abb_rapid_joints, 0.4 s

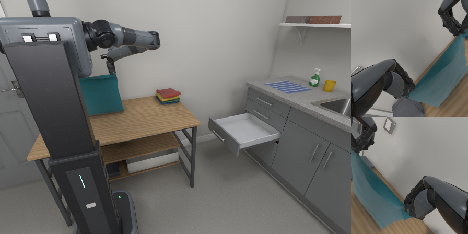R joints 40 75 -62 118 37 -44 55, 587 -219 1144, 8 2 -100, 96 27 8, 0, tips 16 33 123, 24 47 124, 6 49 125, -13 48 121. L joints 86 49 -107 112 30 -50 99, 578 9 1141, 8 -3 -100, -97 24 -8, 0, tips 13 -43 122, 23 -43 122, 6 -55 126, -13 -48 121. Torso joints 903. Base. Camera -920 -238 1515, 83 -28 -48, -33 -94 -1
T_ROB_R: MoveAbsJ [40.2,75.4,-61.5,117.5,36.9,-43.7,55.4], vmax, fine, tool0;
T_ROB_R: g_MoveTo 0.0;
T_ROB_R: Set_thumb [16.0,33.4,122.7];
T_ROB_R: Set_index [23.5,47.4,123.9];
T_ROB_R: Set_middle [5.6,48.9,125.0];
T_ROB_R: Set_ring [-12.6,47.8,121.3];
T_ROB_L: MoveAbsJ [86.1,49.4,-107.3,111.9,30.0,-50.1,99.5], vmax, fine, tool0;
T_ROB_L: g_MoveTo 0.0;
T_ROB_L: Set_thumb [12.6,-42.7,122.2];
T_ROB_L: Set_index [23.1,-43.1,122.2];
T_ROB_L: Set_middle [5.6,-54.6,126.2];
T_ROB_L: Set_ring [-12.6,-47.9,121.0];
Set_torso [903.2];
Set_base [0.0,0.0,0.0];

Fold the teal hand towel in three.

T_ROB_R: MoveAbsJ [32.1,76.0,-62.0,120.3,26.6,-41.9,61.0], vmax, fine, tool0;
T_ROB_R: Set_thumb [22.0,72.3,102.6];
T_ROB_R: Set_index [21.4,24.3,110.5];
T_ROB_R: Set_middle [5.6,35.8,117.4];
T_ROB_R: Set_ring [-12.2,47.8,121.3];
T_ROB_L: MoveAbsJ [81.3,48.0,-109.7,114.6,21.9,-53.5,105.2], vmax, fine, tool0;
T_ROB_L: Set_thumb [23.4,-79.6,100.3];
T_ROB_L: Set_index [22.0,-24.2,111.5];
T_ROB_L: Set_middle [5.6,-37.5,117.1];
T_ROB_L: Set_ring [-13.1,-47.8,121.0];
Set_torso [905.1];
